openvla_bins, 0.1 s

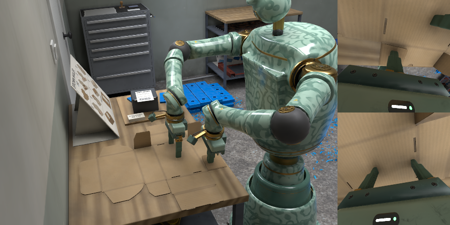R 23 135 1305, 0 90 44, -26 -43 86, 90. L 149 167 1208, 0 78 63, -27 -61 75, 0. Base. Camera 736, -6 -89 -46

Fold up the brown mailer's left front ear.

128 128 128 128 128 128 210 131 127 114 140 126 130 0 128 128 128
